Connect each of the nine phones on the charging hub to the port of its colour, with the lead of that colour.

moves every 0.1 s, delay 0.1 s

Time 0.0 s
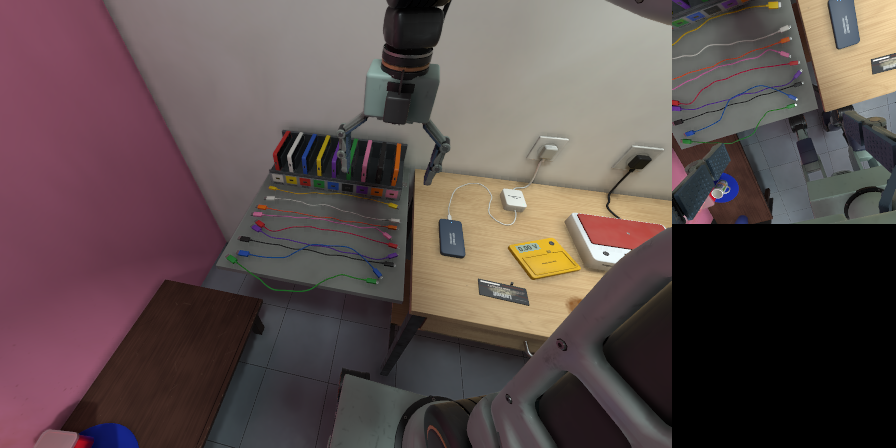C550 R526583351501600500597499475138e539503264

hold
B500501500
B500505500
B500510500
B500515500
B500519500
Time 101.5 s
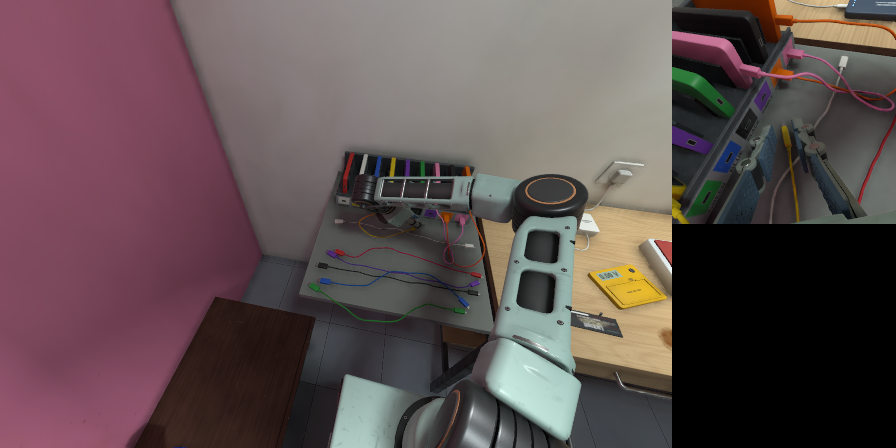C550 R567664394565571528539500408024e588582328

R501510504
R500511503
R499509502
R499506504
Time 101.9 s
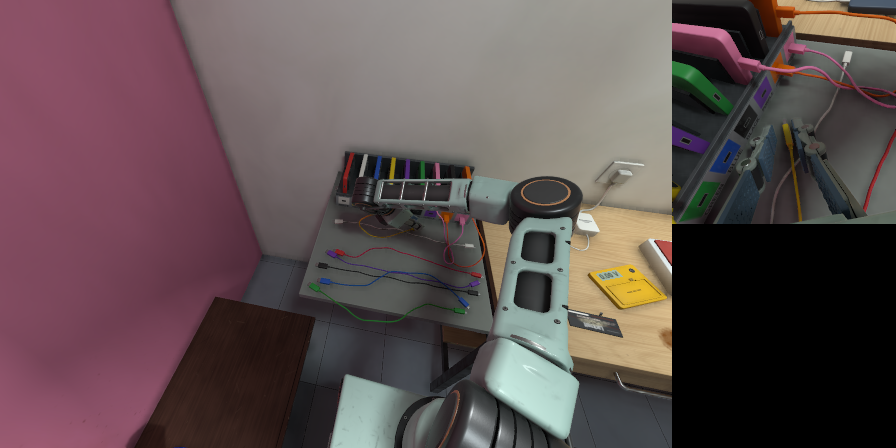C550 R567667395565571528539500408024e587584328

R498503505
R498501505
R498501504
R499503502
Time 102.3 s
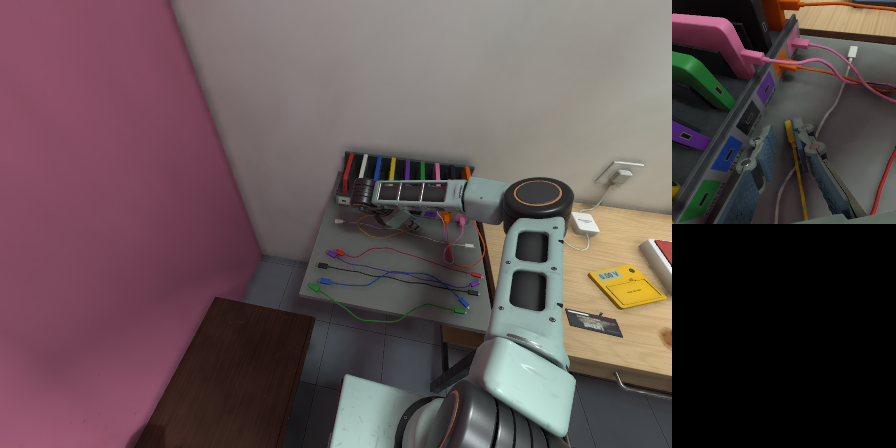C550 R567669397565571528539500408024e586585329

R499506501500499500500
R500506500e501507500
R500504500
R500503500
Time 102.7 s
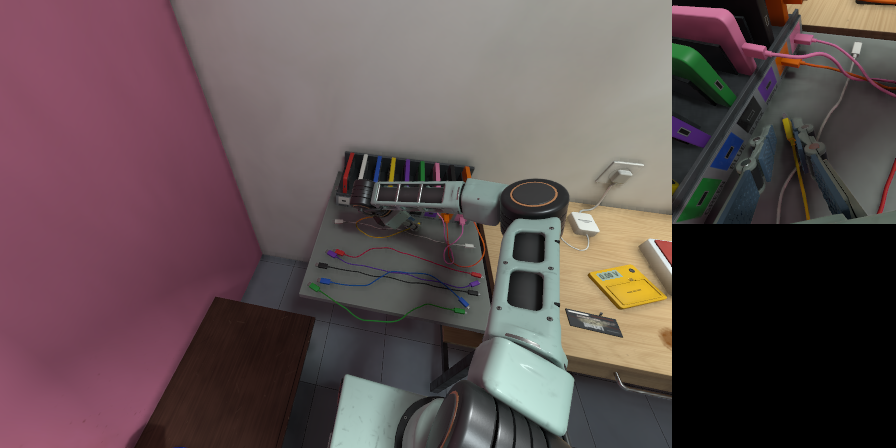C550 R566671397565571528540500408024e585587330

hold
hold
hold
hold
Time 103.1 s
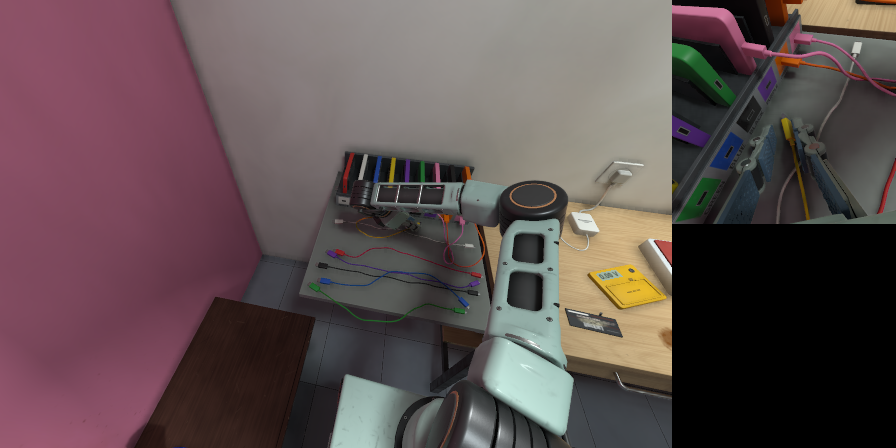C550 R566671397565570528540500408024e585587330

hold
hold
hold
R500496500
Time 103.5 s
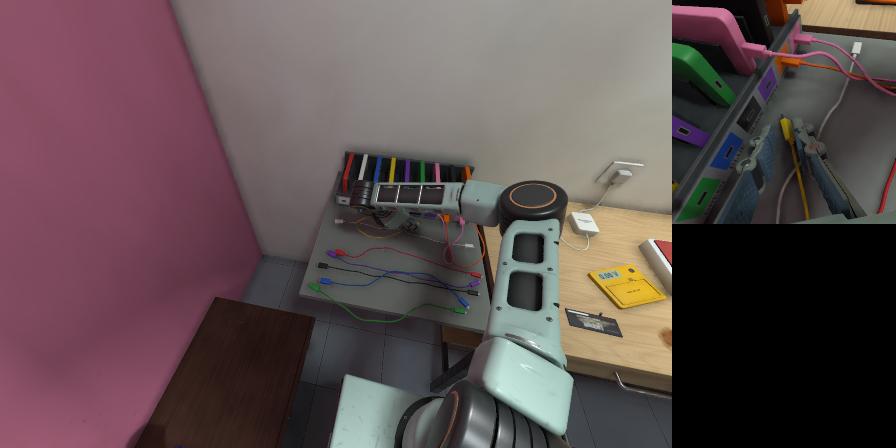C550 R566671397565570528540500408024e585587330

R500490501
R499490504
R497496506
R496501507
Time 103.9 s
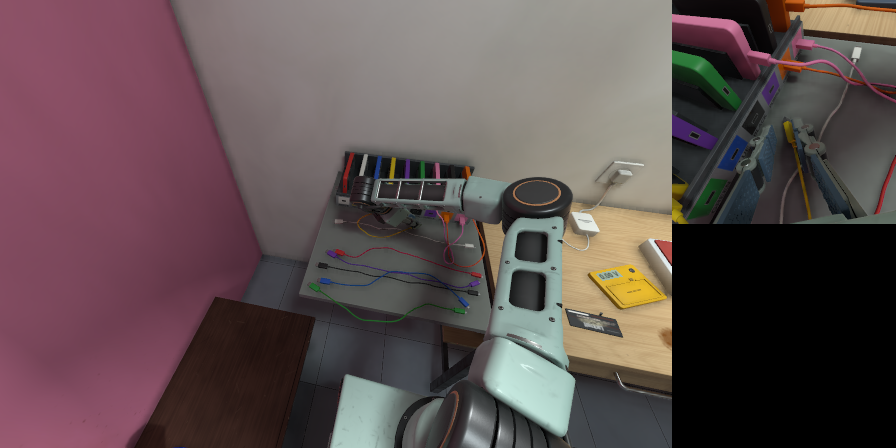C550 R566668398565571528540500408024e585585330

R497503506
R499503504
R500501501
R502500495
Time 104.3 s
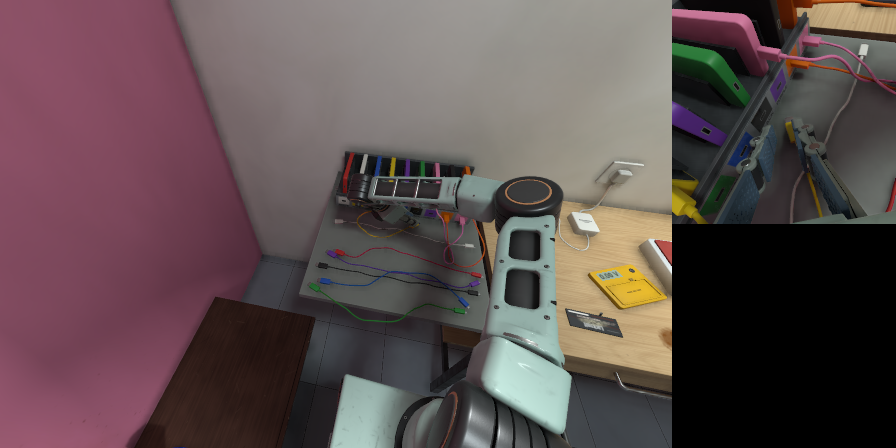C550 R565668400565571528540500408024e583586331

R503500491
R502502493
R501504497
R499506499
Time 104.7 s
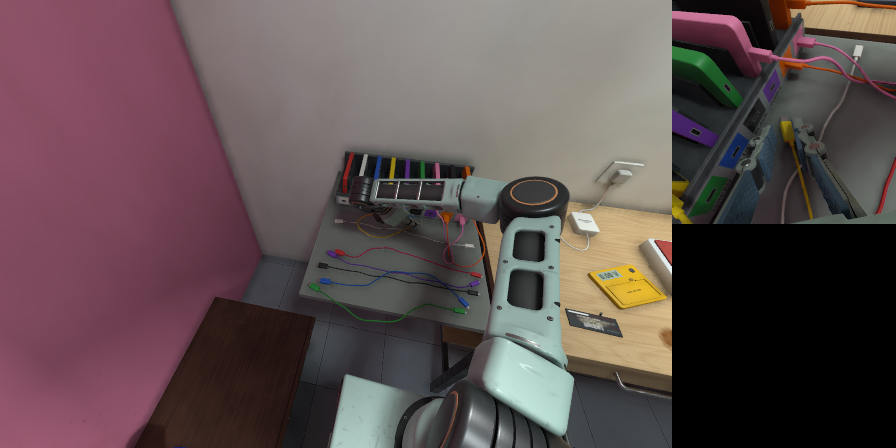C550 R566669398565571528540500408024e585585330

R499506500
R500504501
hold
hold
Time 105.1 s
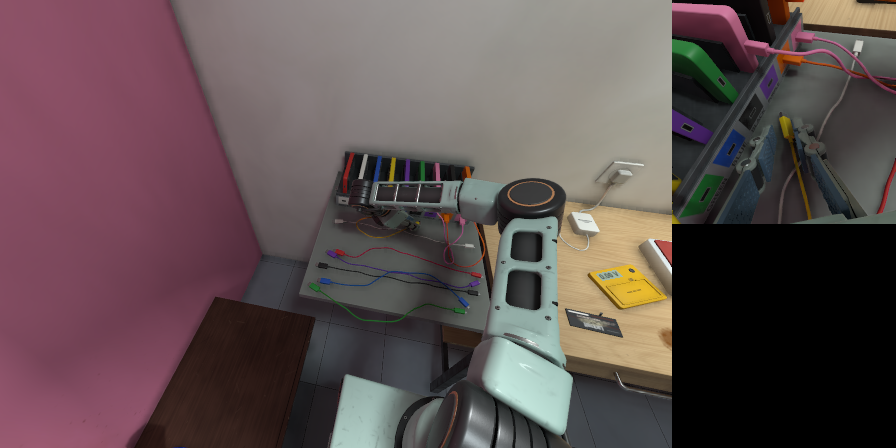C550 R565671398565571528540500408024e584586330

R501500499500500500490
R501499498500500500490
R501499498500500500476
R501498498500501500500
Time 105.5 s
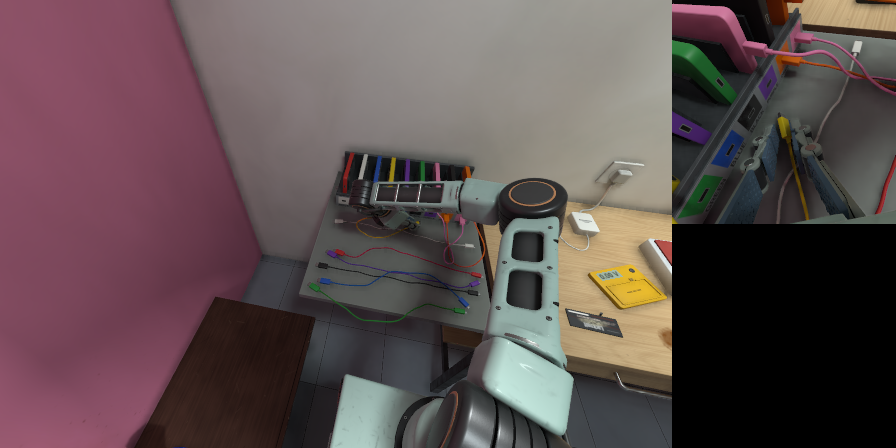C550 R566670397565571528540500408013e584586330

R501492496500504500500e500500500
R501486492500508500500e499496500
R502487483500512500500e494487502
R502490474500514500500e492479502
